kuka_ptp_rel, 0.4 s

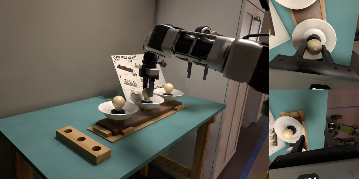R joints 88 58 -71 112 95 -106 135, 400 -250 197, 0 0 -100, -98 -17 0, 66. L joints 98 -6 -108 47 -71 82 112, 538 -37 120, 0 0 -100, -88 47 0, 50. Torso joints 332. Base. Camera 10 693 367, 62 -74 -25, -76 -65 6

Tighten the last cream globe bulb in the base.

L: PTP_REL {A1 -0.42, A2 0.07, A3 0.77, A4 0.10, A5 -0.88, A6 0.39, A7 -11.55}
L: GRIP(42.1)
